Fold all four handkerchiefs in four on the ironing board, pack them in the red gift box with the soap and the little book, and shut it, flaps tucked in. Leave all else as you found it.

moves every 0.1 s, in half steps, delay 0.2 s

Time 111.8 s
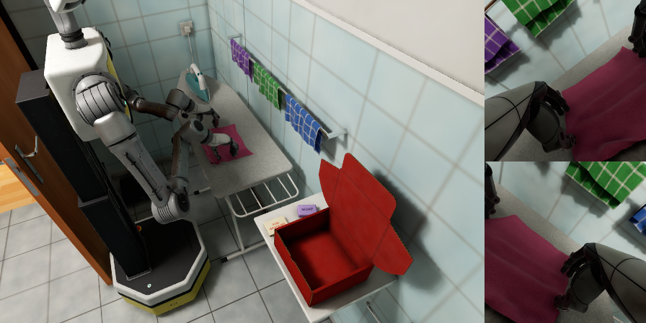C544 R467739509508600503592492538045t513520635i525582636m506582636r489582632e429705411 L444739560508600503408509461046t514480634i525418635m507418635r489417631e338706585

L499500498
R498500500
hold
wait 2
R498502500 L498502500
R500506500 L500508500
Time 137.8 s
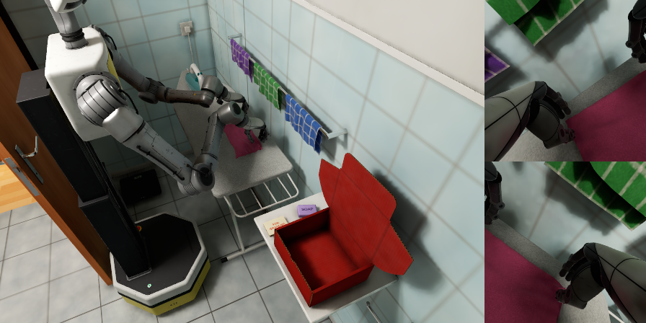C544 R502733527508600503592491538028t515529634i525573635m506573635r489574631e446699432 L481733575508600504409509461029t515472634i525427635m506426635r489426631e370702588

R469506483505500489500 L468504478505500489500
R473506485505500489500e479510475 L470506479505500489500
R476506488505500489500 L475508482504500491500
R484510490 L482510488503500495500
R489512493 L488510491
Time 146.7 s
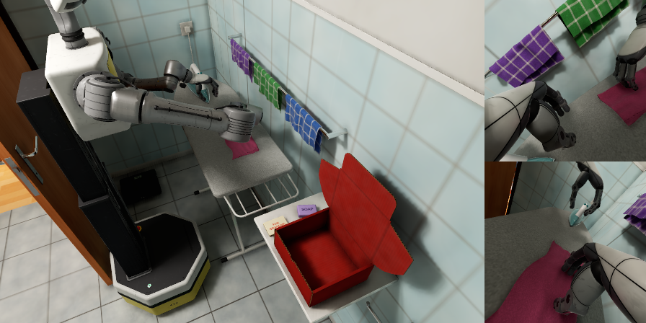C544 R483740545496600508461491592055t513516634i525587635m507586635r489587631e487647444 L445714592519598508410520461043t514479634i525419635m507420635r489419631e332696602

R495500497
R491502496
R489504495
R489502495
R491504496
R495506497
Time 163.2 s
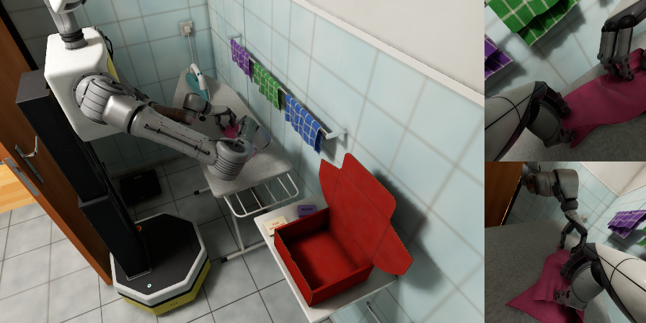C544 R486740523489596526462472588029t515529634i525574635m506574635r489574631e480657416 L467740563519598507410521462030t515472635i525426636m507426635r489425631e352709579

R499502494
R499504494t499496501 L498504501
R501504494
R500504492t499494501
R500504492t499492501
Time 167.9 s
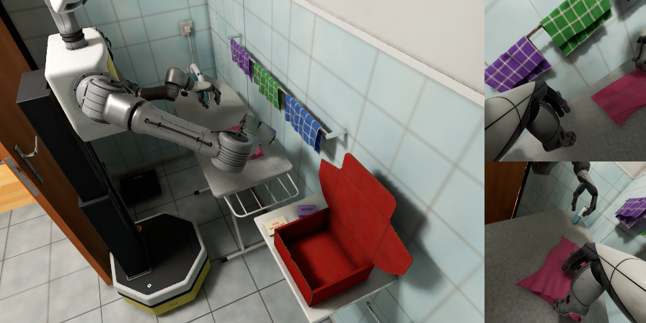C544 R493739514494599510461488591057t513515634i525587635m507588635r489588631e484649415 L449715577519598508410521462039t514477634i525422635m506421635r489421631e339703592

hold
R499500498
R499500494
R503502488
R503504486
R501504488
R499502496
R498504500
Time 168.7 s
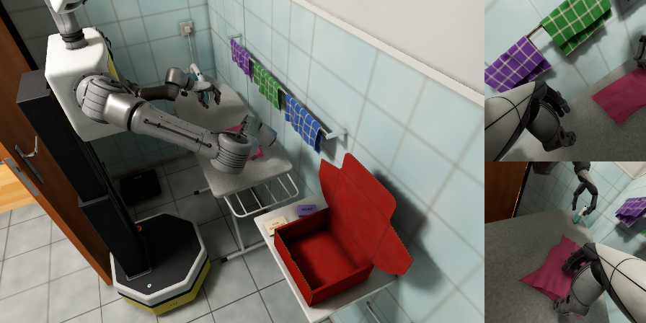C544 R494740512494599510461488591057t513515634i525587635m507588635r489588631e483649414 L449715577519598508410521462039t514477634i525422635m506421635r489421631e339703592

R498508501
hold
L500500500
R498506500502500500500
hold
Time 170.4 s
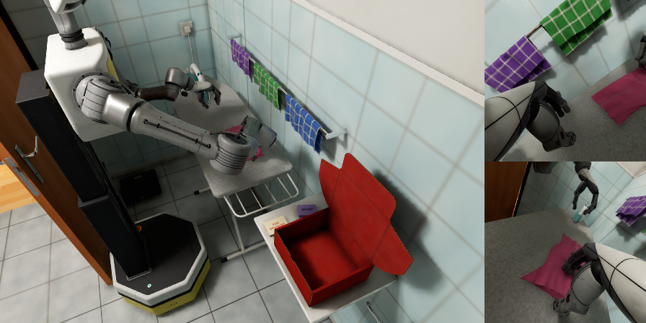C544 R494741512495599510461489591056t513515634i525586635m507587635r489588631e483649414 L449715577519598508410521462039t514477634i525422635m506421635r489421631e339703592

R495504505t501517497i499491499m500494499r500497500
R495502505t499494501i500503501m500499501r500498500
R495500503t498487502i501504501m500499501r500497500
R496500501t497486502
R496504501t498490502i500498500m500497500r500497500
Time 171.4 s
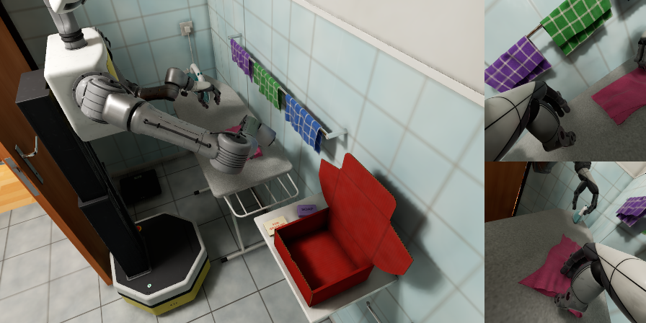C544 R493741513495599510461488591039t514524634i525578636m507579635r489579631e483650415 L449715577519598508410521462039t514477634i525422635m506421635r489421631e339703592

R495504503t501514497
R495502503t501516496i499491498m500495499r500497500
R495500503t500512497i500493499m500494499r500497500
R495500503t500508498i500494499r500496500
R495500503t499505499i500496499m500496499r500496500
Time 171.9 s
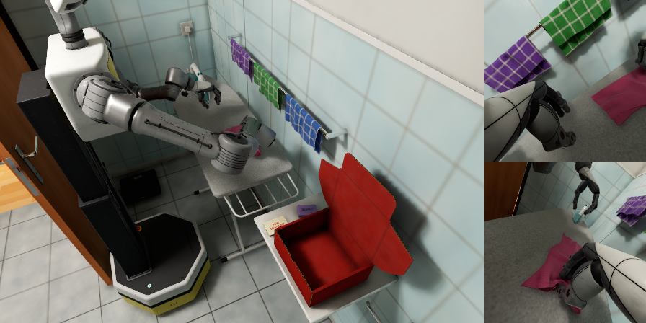C544 R493742514494599511461488591006t518545629i524564633m507570634r489571631e483651416 L449715577519598508410521462039t514477634i525422635m506421635r489421631e339703592

R497502503t498501501i500498500m500497500r500496500
R497502503t498499501r500497500
Rt498497502i500500501m500499501r500497500
R497502503t498498501i500500501m500499501r500497500
R497504503t498497502
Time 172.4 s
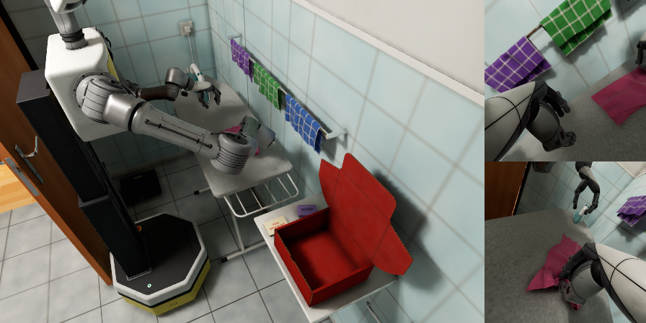C544 R493742515494599511461488591003t518545630i524562633m507567634r489566631e483651417 L449715577519598508410521462039t514477634i525422635m506421635r489421631e339703592

R495504503t499501500i500498500m500498500r500498500
R495504503t499501500r500498500
R495504505t500506498i500496499m500497499r500498500
R495504505498500500500t500508497i499495498m500497499
R495504505t500510496i499494498m500497499r500499500
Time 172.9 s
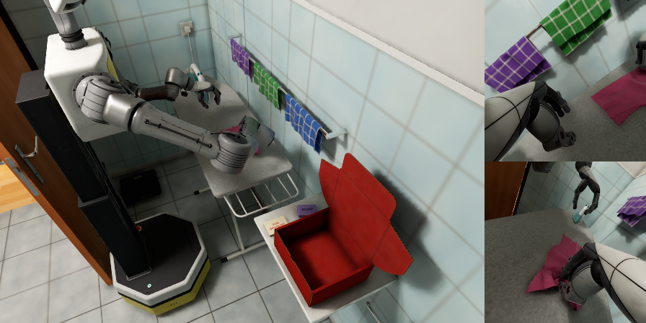C544 R492742516495599511461488591001t518545631i524560634m507564634r489562631e483651417 L449715577519598508410521462039t514477634i525422635m506421635r489421631e339703592

R495502505498500500500t500510496
R495502505t500510497m500498500r500499500
R495502505499500498500t500511497i499493498m500498500
R495502505t500511496m500497500r500499500
R495504505498500500500t500512495i499491497r500498500
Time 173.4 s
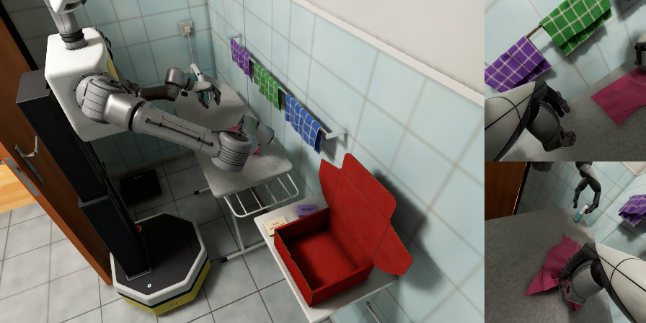C544 R492742516495600509461490591000t518546631i524561634m507562634r489561631e484651418 L449715577519598508410521462039t514477634i525422635m506421635r489421631e339703592

R495504505498500500500t500512495m500496499
R495504505496500499500t501513495
R499504494t501513495r500499500
R510508465t501513495i499491497
R516510450t501513495r500499500
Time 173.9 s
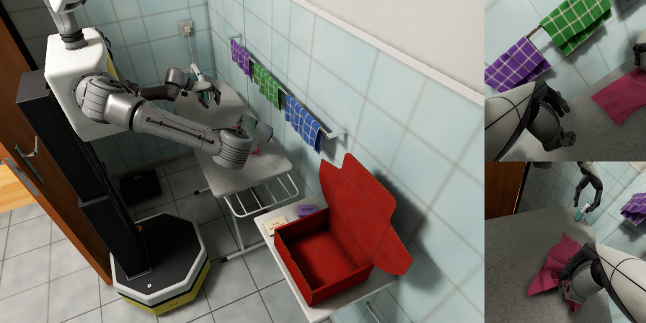C544 R492742517496600507461492592000t518546631i524561634m507561634r489559631e484650419 L449715577519598508410521462039t514477634i525422635m506421635r489421631e339703592

R511510460t500512496
Rt500512495
Rt500512495i499489496m499496499r500499500
Rt500512495i499488496
R499508494t500512495
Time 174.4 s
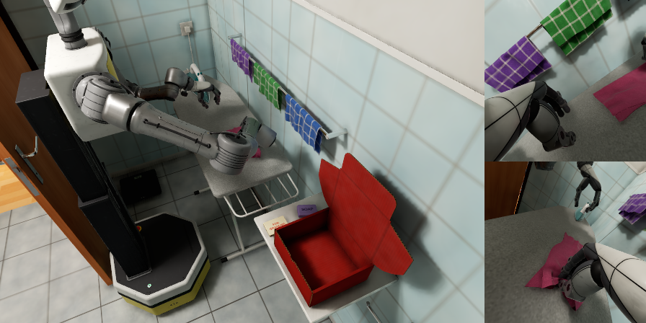C544 R495742511496600508461491592000t518548632i525562635m506561634r489558631e483650415 L449715577519598508410521462039t514477634i525422635m506421635r489421631e339703592

Rt500512495
Rt501512495m500495498r500499500
Rt501512495
Rt501512495
Rt501512495
Rt501513495
Rt501513495
Rt501513495
Rt501513495i497488496
R500506492t501513495
R500504492500500500500t501513494
R500496492502500500500t501513494i498487495r500499500
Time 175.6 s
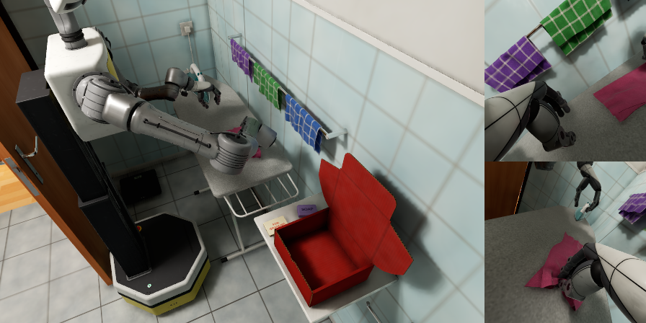C544 R495742511496600507461492592000t518548632i525562635m506561634r489557632e483650414 L449715577519598508410521462039t514477634i525422635m506421635r489421631e339703592

R502488490504500499500t501513494m500494498
R505484487508500500500t501514494
R508484485508500502500t501514494
R513488480505500503500t501514494
R520492476504500501500t501514494
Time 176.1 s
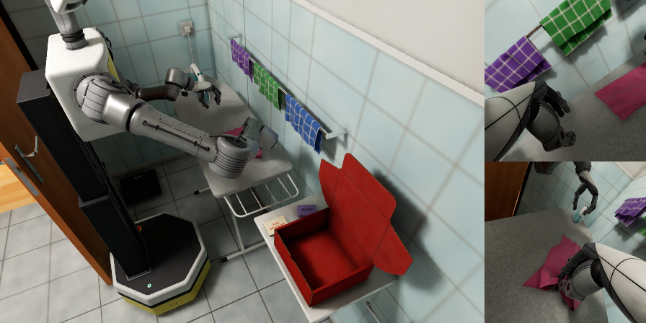C544 R496740508495599512461487591000t518548632i525561635m506560635r489556632e482650410 L449715577519598508410521462039t514477634i525422635m506421635r489421631e339703592

R528496469504500501500t501514494
R531498464503500503500t501514494
R534496461503500503500t501514494e494504490
R535496457504500501500t501514494e496500491
R537496457504500501500t501514494
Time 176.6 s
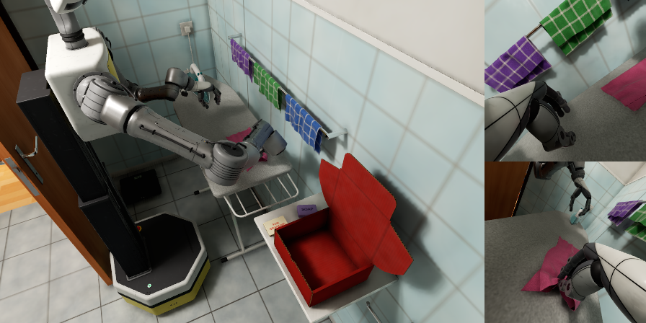C544 R505738499493598516461483590000t518548632i525561635m506560635r489556632e479651406 L449715577519598508410521462039t514477634i525422635m506421635r489421631e339703592

R535498457t501514494
R530498458502500500500t501514494
R526496459502500500500t501514494
R524496458t501514494
R522496458t501514494
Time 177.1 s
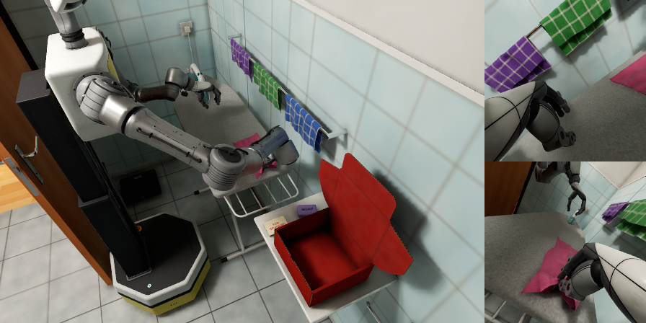C544 R513738489493598519461480590000t518548632i525561635m506560635r489556632e478652402 L449715577519598508410521462039t514477634i525422635m506421635r489421631e339703592

R520498459t501514494
R520498459t501514494
R522496460t501514494e500494498
R520496457t501514494e502494499
R518496459t501514494e500498500
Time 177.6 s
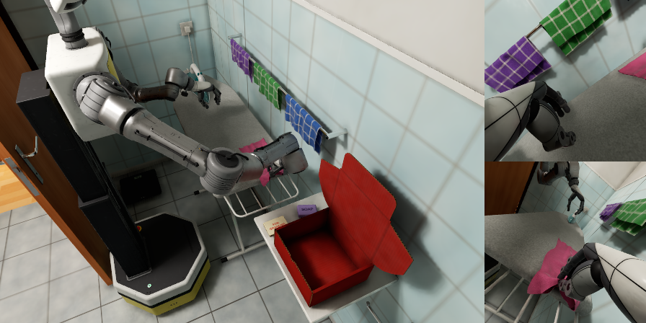C544 R519738478492598519461480590000t518548632i525561635m506560635r489556632e477652399 L449715577519598508410521462039t514477634i525422635m506421635r489421631e339703592

R517496461t501514494
R514496466t501514494
R511498472t501514494
R506498481t501514494
R503498488t501514494
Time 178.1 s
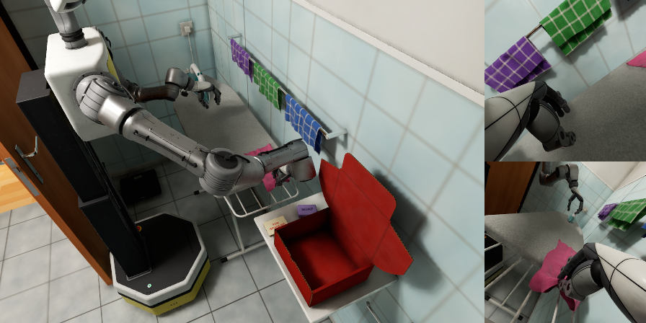C544 R524737467492598519461480590000t518548632i525561635m506560635r489556632e476651398 L449715577519598508410521462039t514477634i525422635m506421635r489421631e339703592

Rt501514494
Rt501514494
Rt501514494
R498496500t501514494
Rt501514494
Rt501514494
Rt501514494
Rt501514494
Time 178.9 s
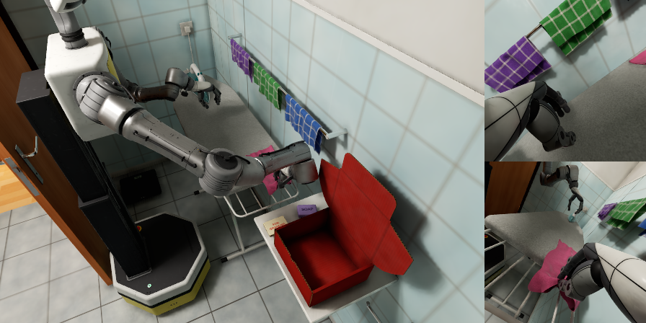C544 R525737466492598518461480590000t518548632i525561635m506560635r489556632e476651398 L449715577519598508410521462039t514477634i525422635m506421635r489421631e339703592

Rt501514494
Rt501514494
Rt501514494
Rt501514494
Rt501514494
Rt501514494
Rt501514494
Rt501514494
Rt501514494
Rt501514494
Rt501514494
Rt501514494
Rt501514494
Rt501514494
Rt501514494
Rt501514494
Rt501514494
Rt501514494
Rt501514494
Rt501514494
Rt501514494
Rt501514494
Rt501514494
Rt501514494
Rt501514494
Rt501514494
Rt501514494
Rt501514494
Rt501514494
Rt501514494
Rt501514494
Rt501514494
Rt501514494
Rt501514494
Rt501514494
Rt501514494
Rt501514494
Rt501514494
Rt501514494
Rt501514494
Rt501514494
Rt501514494
Rt501514494
Rt501514494
R496496501t501514494
R495492503t501514494
R494488507t501514494
R493484511t501514494
R491478514498502500500t501514494
R490474518t501514494
R489470522498500500500t501514494e508478500
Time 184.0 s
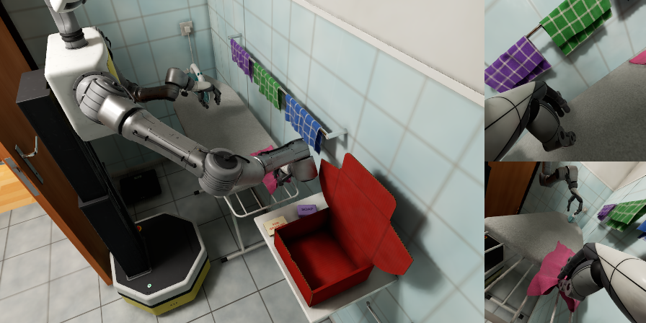C544 R524734468493598518462481590000t518548632i525561635m506560635r489556632e476650396 L449715577519598508410521462039t514477634i525422635m506421635r489421631e339703592

R488470524t501514494
R487470528496500499500t501514494
R485474529496500499500t501514494
R484472533495500497500t501514494
R482474535493500496500t501514494
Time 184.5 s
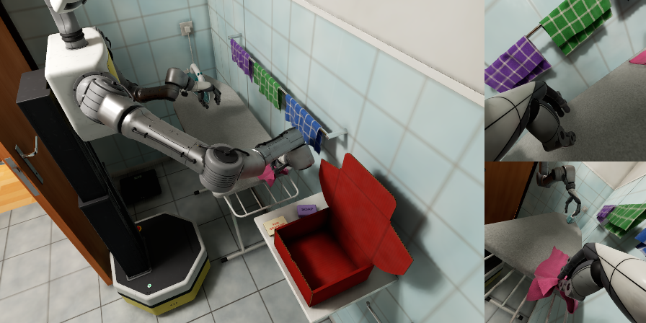C544 R521727476493599515462484591000t518548632i525561635m506560635r489556632e477644395 L449715577519598508410521462039t514477634i525422635m506421635r489421631e339703592

R483474537493500496500t501514494
R483476537493500496500t501514494
R483480539491500496500t501514494e516478520
R483484539491500496500t501514494
R485488540493500496500t501514494
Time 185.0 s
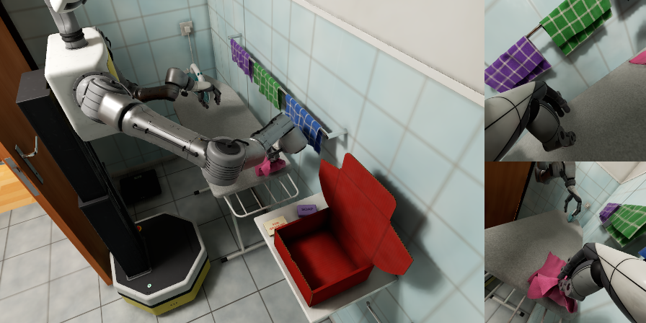C544 R518722484497600508461492592000t518548632i525561635m506560635r489556632e480639398 L449715577519598509410521462039t514477634i525422635m506421635r489421631e339703592

R485492538493500496500t501514494
R484500535491500496500t501514494
R486504536489500495500t501514494
R484512533489500495500t501514494
R486514534491500494500t501514494
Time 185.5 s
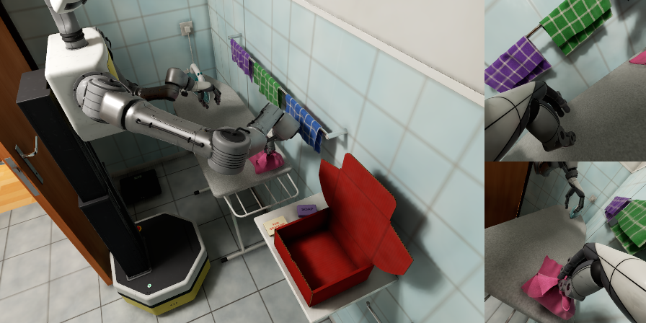C544 R514721493500600499461501592000t518548632i525561635m506560635r489556632e484636404 L449715577519598509410521462039t514477634i525422635m506421635r489421631e339703592

R486518534491500496500t501514494e513502540
R486518532489500495500t501514494
R486520532489500493500t501514494
R486520532491500494500t501514494
R487520530493500496500t501514494
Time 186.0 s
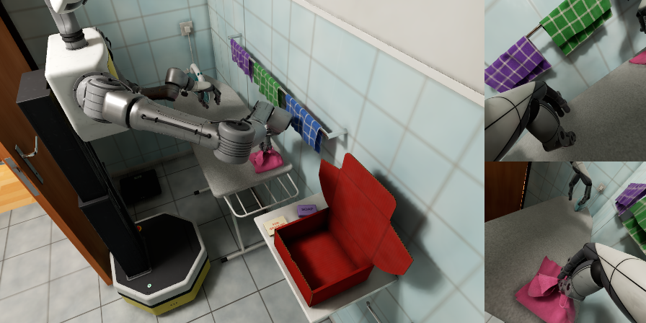C544 R511726502504599489462511592000t518548632i525561635m506560635r489556632e487637414 L449715577519598508410521462039t514477634i525422635m506421635r489421631e339703592

R487520528493500496500t501514494
R488520526493500496500t501514494
R488522526493500496500t501514494
R488522524493500496500t501514494
R491518521495500497500t501514494
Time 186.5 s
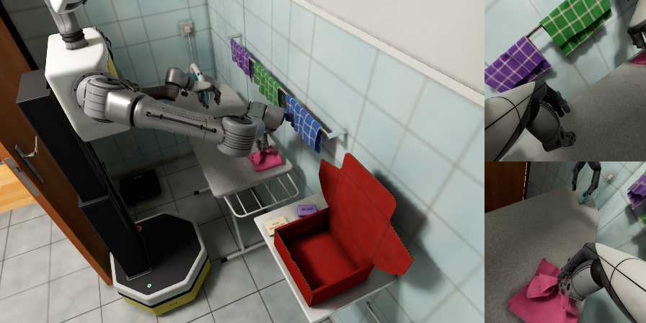C544 R509733509507598482462519591000t518548632i525561635m506559635r489556632e488640423 L449715577519598508410521462039t514477634i525422635m506421635r489421631e339703592

R490514516497500497500t501514494
R493512511497500497500t501514494
R494508507t501514494
R497504503t501514494
Rt501514494
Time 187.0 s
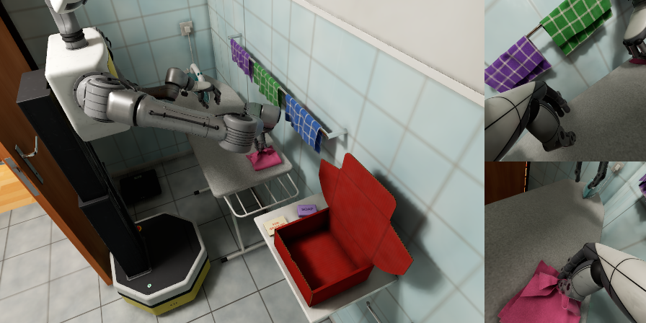C544 R507737513509597478463524590000t518548632i525561635m506559635r489556632e488643429 L449715577519598508410521462039t514477634i525422635m506421635r489421631e339703592

Rt501514494
Rt501514494
Rt501514494
Rt501514494
Rt501514494
Rt501514494
Rt501514494
Rt501514494
Rt501514494
Rt501514494
Rt501514494
Rt501514494
Rt501514494
Rt501514494
Rt501514494
Rt501514494
Rt501514494
Rt501514494
Rt501514494
Rt501514494
Rt501514494
R498498501t500510496i498490496m500496498r500501500
Rt499501500i499495499m500499500r500504500
R495498503502498500500t498491502i500502500m500504501r500508500
R495498505504498501500i500501500m500502500r500505500
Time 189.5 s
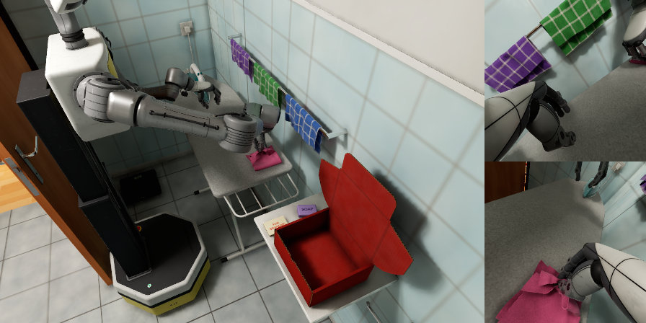C544 R507737513509597478463523590000t518547632i525561635m506560635r489557631e488643429 L449715577519598508410521462039t514477634i525422635m506421635r489421631e339703592

R494496507504500501500t498489502i500505500m500505500r500506500
R494496507504500501500t499496501i500502500m500501500r500501500
R494496509504500501500t499496500i500504500m500504500r500504500
R491496510504500501500t500500499i500501500m500501500r500501500
R491496510504500501500t500497500i500504500m500504500r500504500
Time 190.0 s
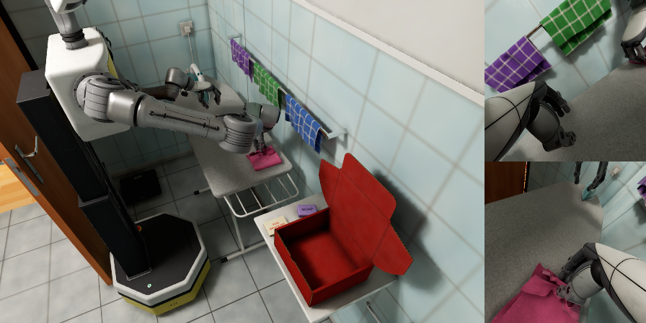C544 R506737516508598482462520590013t516536634i525565635m506565635r489565631e488644429 L449715577519598508410521462039t514477634i525422635m506421635r489421631e339703592

R491496510505500503500t500499500i500501500m500501500r500501500e500500508
R493496513505500503500t499496500i500504500m500504500r500504500
R490494516506500501500t500499500i500501500m500501500r500501500
R487494520508500502500t499496500i500504500m500504500r500504500
R487494522507500504500t500499500i500501500m500501500r500501500
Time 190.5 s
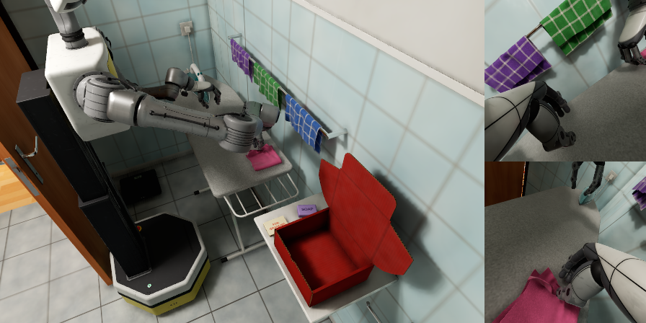C544 R504736520506599487461515591020t516533634i525569635m506569635r489569631e488644430 L449716577519598508410521462039t514477634i525422635m506421635r489421631e339703592

R487494522507500504500t499496500i500504500m500504500r500504500
R487492522507500504500t499496500i500504500m500504500r500505500
R487490520508502502500m500504500r500504500
R486488517508506502500
R484484517508508502500
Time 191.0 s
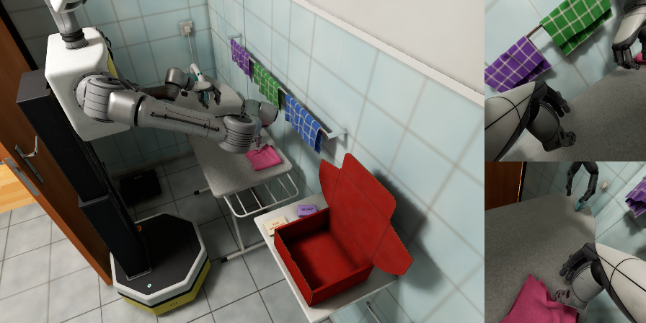C544 R501734526503600493462508592030t515528634i525574635m506574635r489575632e487646432 L449716577519598508410521462039t514477634i525422635m506421635r489421631e339703592

R484478517510510502500
R482474514510510502500
R481470512510512502500
R479466511510512502500
R479466511507510504500e501492488
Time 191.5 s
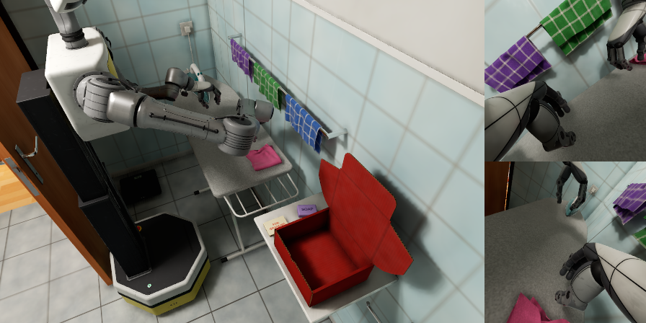C544 R497728531501600501471499596031t515527634i525574635m506575635r489575632e487645428 L449715577519598508410521462039t514477634i525422635m506421635r489421631e339703592

R479470510507508504500e502490492
R484474507506506501500
R489480504504504501500
R491488502502502500500
R494494501502502500500
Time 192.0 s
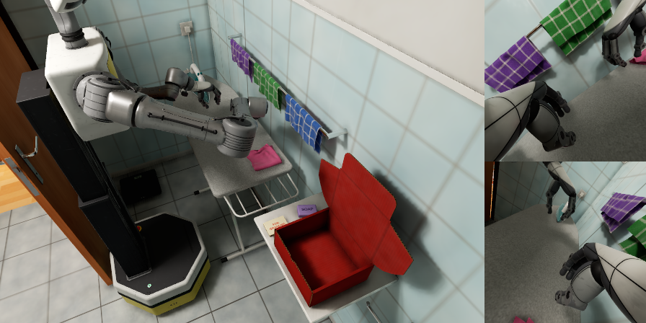C544 R493722533499600506477494597031t515527634i525574635m506575635r489575632e487643425 L449715577519598508410521462039t514477634i525422635m506421635r489421631e339703592

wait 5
R499498498
hold
hold
R496498499 L498498500
R496496501501502502500 L497496503499500498500
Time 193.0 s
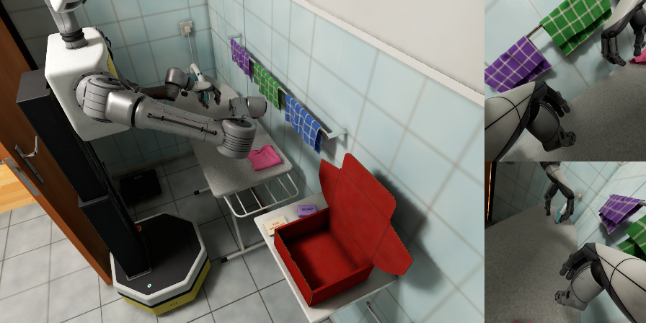C544 R493721533499600507477493597031t515527634i525574635m506575635r489575632e487644424 L449715577519598508410521462039t514477634i525422635m506421635r489421631e339703592

R494494501503506503500 L497494505497498497500
R491492502505508505500 L496494509495496497500
R489492502506510508500 L495490513495496497500
R489490504508512510500 L494488517493496494500i500501500
R486486507510516511500 L494486519491496494500m500501500
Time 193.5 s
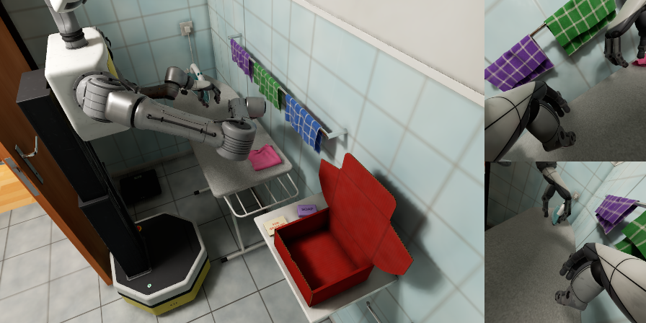C544 R491720534495599510483489598031t515527634i525574635m506575635r489575632e486645422 L449714579521598506411522459039t514477634i525422635m506421635r489421631e337703592

R484484509512520511500 L493484523489494493500r500501500
R481484510513522513500 L492484527488494491500t500499500
R479484511515524516500 L493484529486492491500m500501500
R480482514516524518500 L493482529486492491500t500497500i500502500e481492510
R480482514516526518500i500499500m500499500r500499500 L493482529486492491500t500500501i500501500r500501500e481492510
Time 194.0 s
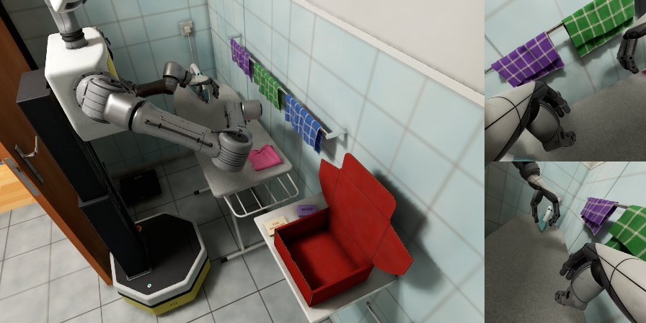C544 R486716537485596523506477597031t515527634i525574635m506575635r489575632e482653417 L448710586529596495416523451037t514476634i525423635m506423635r489422631e332701593

R480484514517526516500 L495482532484492490500t500498500i500502500m500501500e482494506
R480484514517526516500 L495482532484492488500t499500500i500501500r500501500e483496502
R482484514518526519500 L495482530486492489500i500499500e483496502
R482484516518526519500t500501500 L495484530486490491500t500499500i500499500r500501500e485496501
R481484518517526516500 L496486528486490491500t500499500
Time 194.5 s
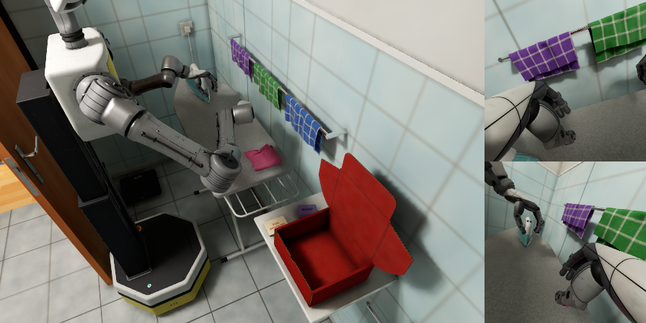C544 R482711542478589540530467590030t515527634i525573635m506574635r489574631e472670412 L447706593537592485421523443034t514475634i525425635m506424635r489423631e326699595

R483486519517526516500 L496486528486492491500r500501500
R485486519516528518500m500499500 L498486528484492490500i500501500m500501500
R485486519516528518500 L498488528484492488500i500502500r500501500
R485486521517526516500 L498488526486492489500t500496500i500502500
R485486521517526516500r500499500 L498490524486490491500t500499500m500501500
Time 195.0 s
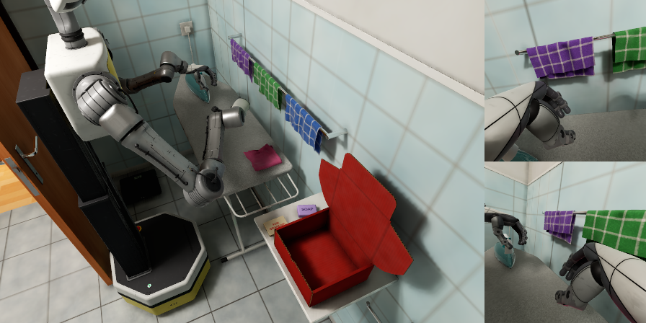C544 R479707547475578558556463574029t515528634i525573635m506573635r489574631e454691415 L447703601547585475427521434033t515474634i525425635m506425635r489424631e322699595

R484486523517526516500t500501500i500499500 L500490525484490490500
R486486525517526516500 L500490525482490488500m500501500
R485486527517526516500 L498490526480490487500
R485486527516528518500 L500490525480490487500r500501500
R487486530516528518500e414536568 L500490525480490487500
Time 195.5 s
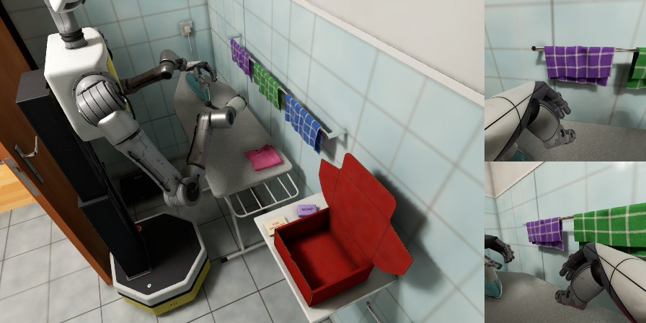C544 R475703555480563575579465550027t515529634i525572635m506573635r489573631e432707427 L448700608558574466436516425031t515473634i525426635m506426635r489425631e320699592

R486486532517526516500t500501500e427524565 L501492523482490488500
R488486534517526516500t500501500e429518566 L503492523482488488500t500499500i500501500m500501500
R488486534517526516500t500499500e426512571 L505490522482488488500r500501500
R488488534516526518500t500499500e425506573 L503492521480490487500t500496499i500502499
R488488532515526516500e437502566 L503492521482490488500t500499500i500501500
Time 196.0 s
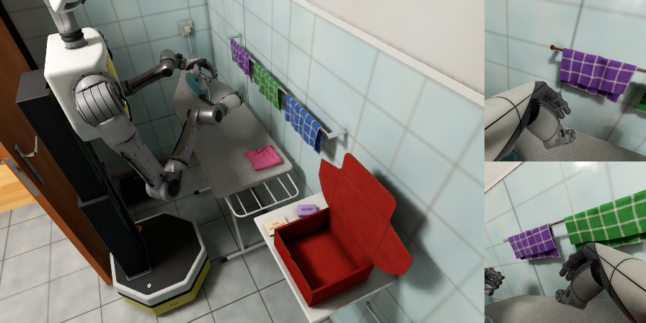C544 R473699564490550586592472527027t515529634i525572635m506573635r489573631e411713444 L449697614568562461444509417029t515472634i525427635m506427635r489426631e321702589

R493490521508516510500e493498523 L501496513489494493500
R496494507503506503500e551496475
R501498496e585490452 Lt500501500
Re594484450
Re599476455
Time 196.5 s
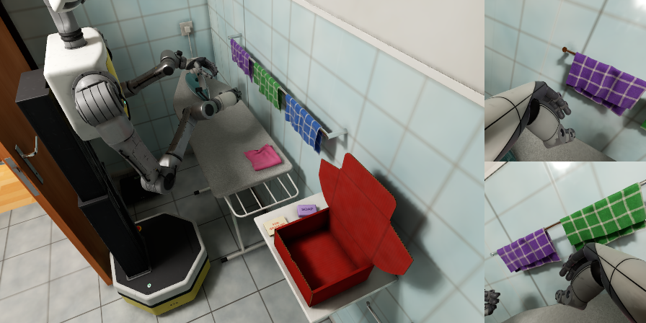C544 R472697568497543590597478514027t515529634i525572635m506573635r489573631e413713446 L450697617573554459448505415028t515471634i525428635m506427635r489427631e322703587

Re602466458
Re605458463
R499496504503504505500t500501500m500499500e575466485 L500496502497498497500
R497492514510514511500e518492521 L504496509490494491500
R494488525515522516500e472510549 L506494518484490488500t500499500m500501500
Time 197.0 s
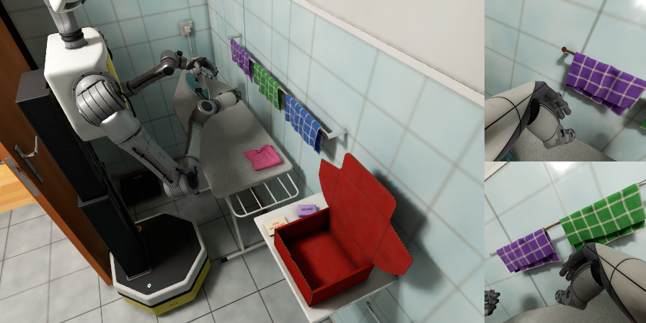C544 R472697569498543590597479512027t515529634i525572635m506572635r489573631e437705437 L450696618574553459449505414029t515472634i525428635m506427635r489427631e322703587

R491488531516524518500e449518562 L505494522480490487500
R493490531516526518500e439518566 L506496520480490487500i500501500r500501500
R496492528516526518500 L510498519480490487500
R498492524515526516500i500499500r500499500 L513498515482490490500
R501492521513524515500e460502556 L513498515484490490500
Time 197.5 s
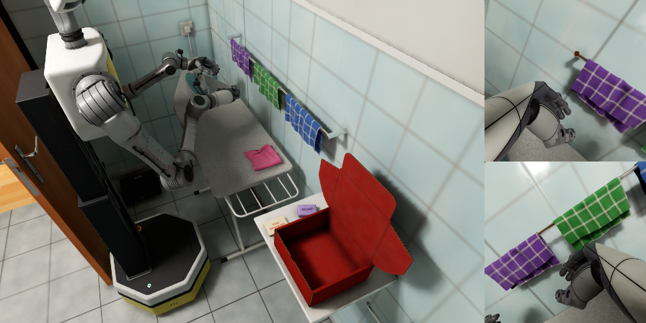C544 R472694577512530595599495489026t515530634i525572635m506572635r489573631e424709451 L452695624583537458456495410027t515471634i525428635m506428635r489427631e325706583

R506492520511520513500e485494548 L513498515486492491500
R510492521510516511500e503488540 L515500516489494493500
R511492521508514508500e514484536 L517500514491494494500
R515494522508512508500e525482533 L519498515493494494500
R518494521506510508500e530480532 L517498514493496494500
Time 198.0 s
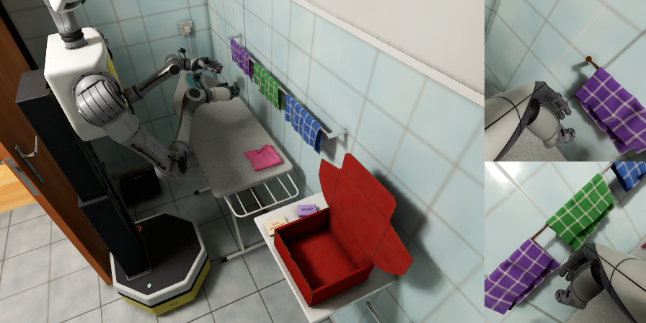C544 R474692583526523594596508472026t515530634i525571635m506572635r489572631e420707463 L457695628588526459461487409027t515471634i525429635m506428635r489428631e331708580

R519494517506510508500e526482529 L518498512495496497500
R517496514506510508500e521482525 L516498510495496497500
R516496510505508505500e519484523 L513498507495496497500
R513496507503506505500e521486517 L511498505
R511496507501504502500e519486515 L507498504499498498500
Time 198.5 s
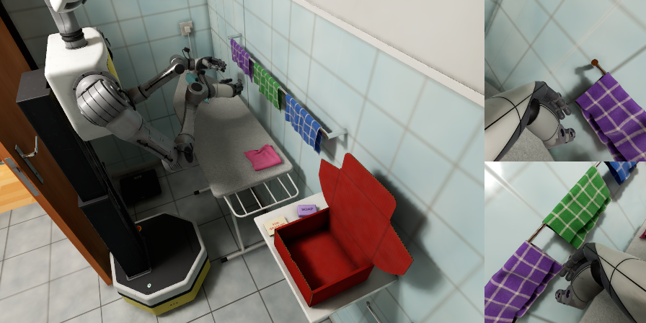C544 R480691589533519592592516464026t515530634i525571635m506572635r489572631e426703470 L462695633590520461464483408027t515471634i525429635m506428635r489428631e337708580

R507498504501504502500e520486511 L506498501498498500500
R504498501e521488507 L504498501498498500500
R502498499e518492504
hold
hold
